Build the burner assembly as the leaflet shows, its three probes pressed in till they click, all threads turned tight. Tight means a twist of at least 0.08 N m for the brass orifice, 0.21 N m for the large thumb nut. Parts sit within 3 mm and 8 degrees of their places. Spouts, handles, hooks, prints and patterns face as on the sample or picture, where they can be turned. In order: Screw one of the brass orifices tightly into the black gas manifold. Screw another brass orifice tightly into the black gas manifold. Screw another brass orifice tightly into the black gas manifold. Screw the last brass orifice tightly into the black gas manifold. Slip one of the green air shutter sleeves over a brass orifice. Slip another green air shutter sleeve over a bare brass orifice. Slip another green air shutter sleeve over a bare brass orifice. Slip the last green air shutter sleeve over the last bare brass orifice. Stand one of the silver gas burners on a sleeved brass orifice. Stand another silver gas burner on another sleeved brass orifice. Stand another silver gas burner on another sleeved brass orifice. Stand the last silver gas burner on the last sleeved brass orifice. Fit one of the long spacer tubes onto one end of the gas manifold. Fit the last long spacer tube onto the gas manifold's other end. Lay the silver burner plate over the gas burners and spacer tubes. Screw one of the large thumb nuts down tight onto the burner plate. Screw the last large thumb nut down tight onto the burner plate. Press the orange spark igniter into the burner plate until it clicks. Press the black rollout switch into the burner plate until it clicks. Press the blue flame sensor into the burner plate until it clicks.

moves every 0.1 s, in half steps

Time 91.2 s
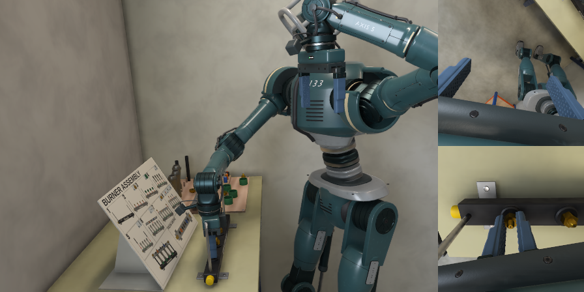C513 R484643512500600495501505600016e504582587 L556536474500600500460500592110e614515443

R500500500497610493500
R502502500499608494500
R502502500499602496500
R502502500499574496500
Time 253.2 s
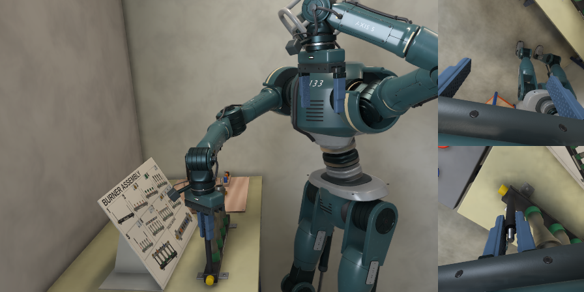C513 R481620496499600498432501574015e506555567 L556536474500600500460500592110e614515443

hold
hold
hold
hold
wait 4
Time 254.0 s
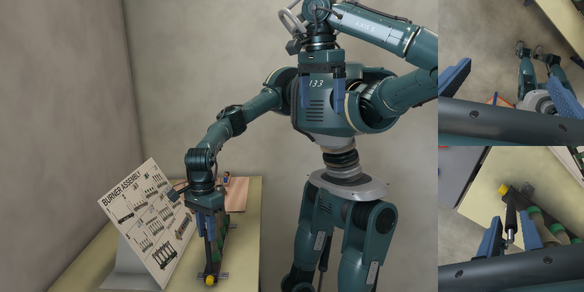C513 R481620496500600499432501574027e506555567 L556536474500600500460500592110e614515443

R500484500
R500462500
R500436502
R498420508500500500505
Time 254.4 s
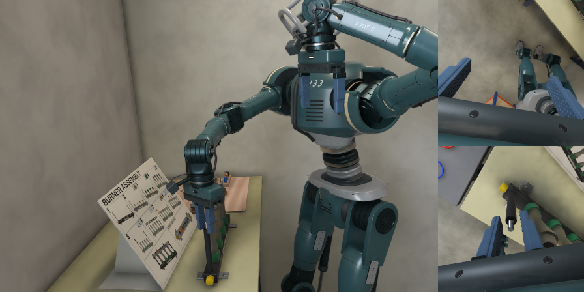C513 R481613496500600499432501574027e504551568 L556536474500600500460500592110e614515443

R494436525
R492464547
R488488575500500500500
R485498597
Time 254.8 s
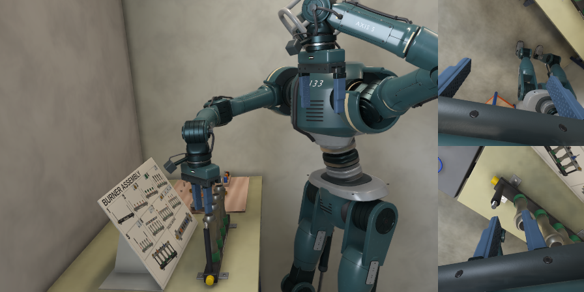C513 R480603506500600498432501573032e494548580 L556536474500600500460500592110e614515443

R483504609
R484504611
R484506613502500500500e468514612
R484506613
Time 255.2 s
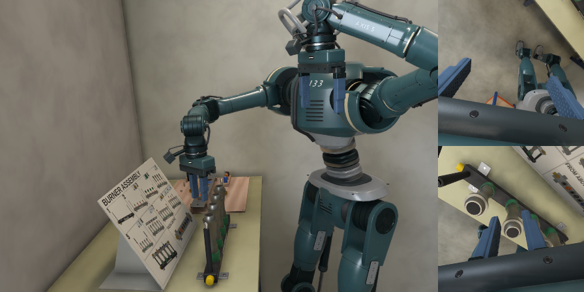C513 R477604529499600498432501573032e484550604 L556536474500600500460500592110e614515443

R482506611
R482506611
R484506611
R484506611
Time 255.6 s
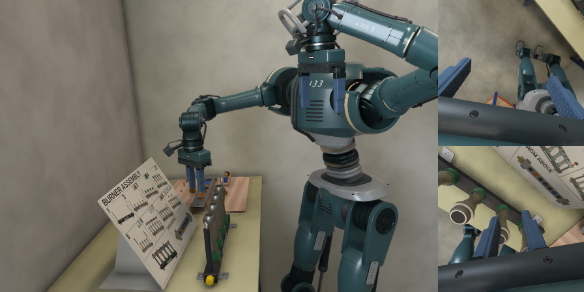C513 R474605553499600499432500573032e482551628 L556536474500600500460500592110e614515443

R484504611
R484504611
R484504611
R484506611
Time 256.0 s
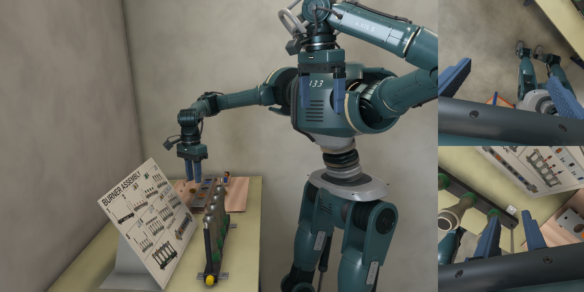C513 R470606577499600499432500573032e487550650 L556536474500600500460500592110e614515443

R484504611
R484504611
R484504611
R484504611
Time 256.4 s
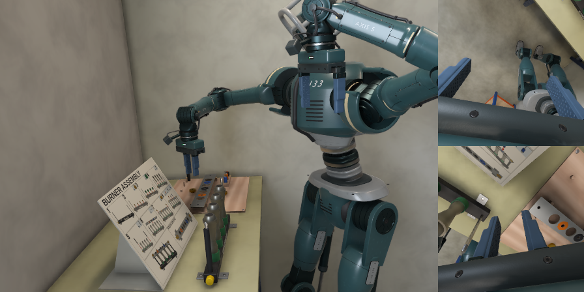C513 R467607601499600499432500573032e498548669 L556536474500600500460500592110e614515443

R484504611
R484506611
R484504611
R484504611
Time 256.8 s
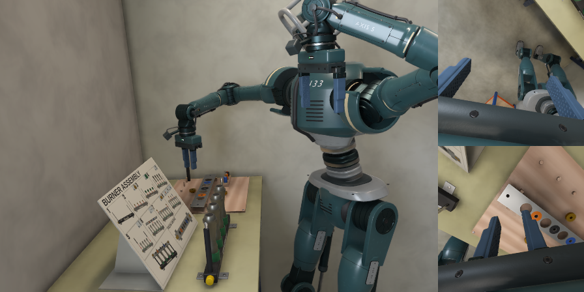C513 R464607625499600499432500573032e511545683 L556536474500600500460500592110e614515443

R486504612502500498500
R484504609
R484504609
R486504612
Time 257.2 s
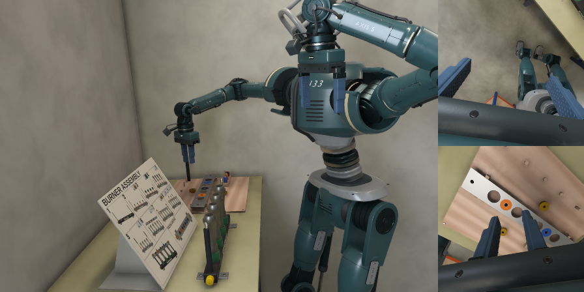C513 R460608648499600500432500573032e522542690 L556536474500600500460500592110e614515443

R486504610
R484504611
R484504609
R484504609
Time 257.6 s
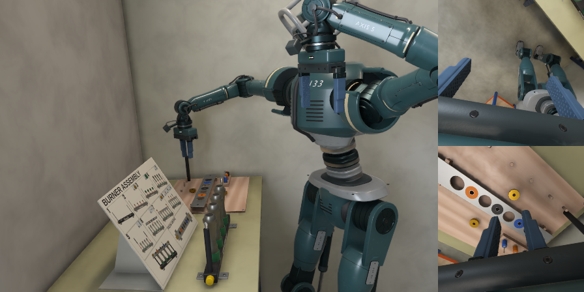C513 R457609672499600500432500573032e528539693 L556536474500600500460500592110e614515443

R486504612
R484504609
R484506609
R485506607
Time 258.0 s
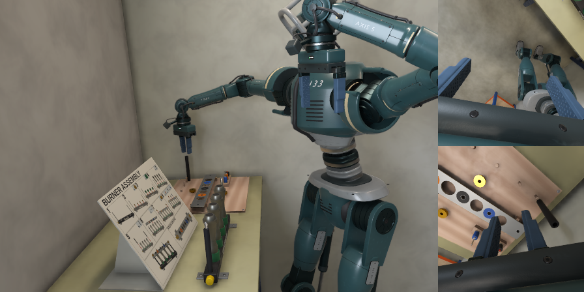C513 R454610696499600500432499573032e527540693 L556536474500600500460500592110e614515443

R486504601
R487506587500500500500
R492514556
R496520526
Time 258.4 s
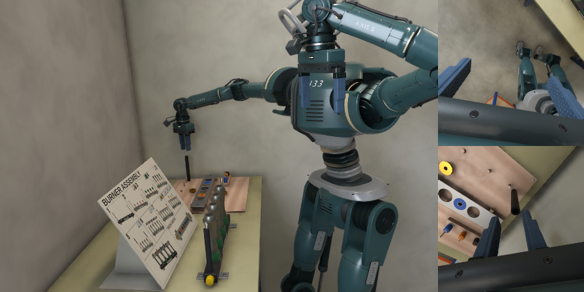C513 R452611714499600500432499574032e521543690 L556536474500600500460500592110e614515443

R498514508
hold
hold
R500500500
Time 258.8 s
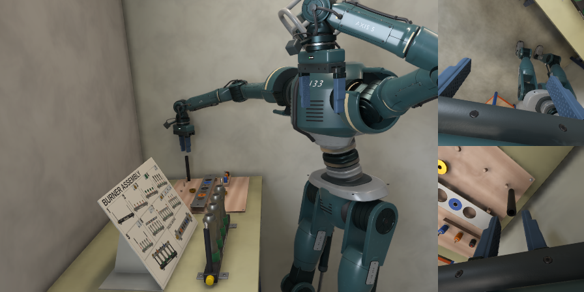C513 R451613715499600500432499573032e520544689 L556536474500600500460500592110e614515443

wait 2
R500502500
R500502498
R500502498
hold
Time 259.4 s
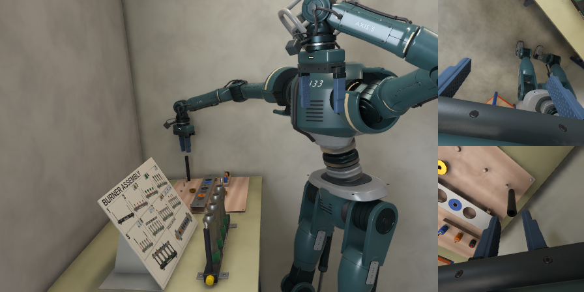C513 R451614715499600500432499573032e520544689 L556536474500600500460500592110e614515443

hold
R500512502500498500500
R500524502
R500540502
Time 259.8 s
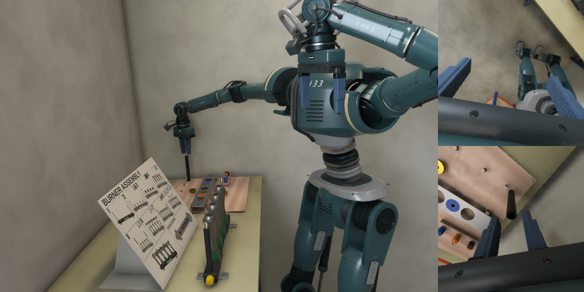C513 R451617716499600500432499573032e520544689 L556536474500600500460500592110e614515443

R500546500
R500540500
R500526500
R500514502
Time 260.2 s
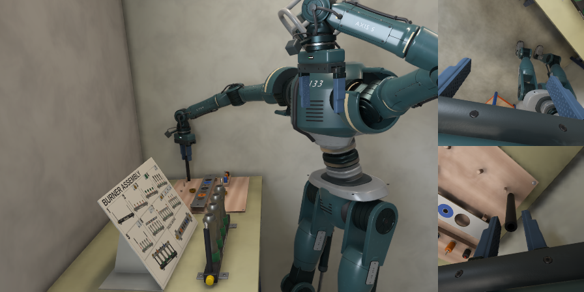C513 R451625716499600500432499573032e517547687 L556536474500600500460500592110e614515443

R500508500
hold
R500502500
R500500500500500500468
hold
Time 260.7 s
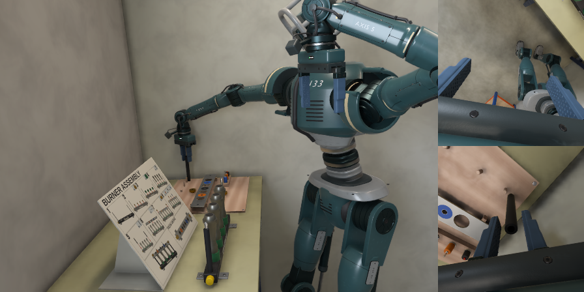C513 R451625716499600500432499573031e517548687 L556536474500600500460500592110e614515443

hold
hold
hold
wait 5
R500498500
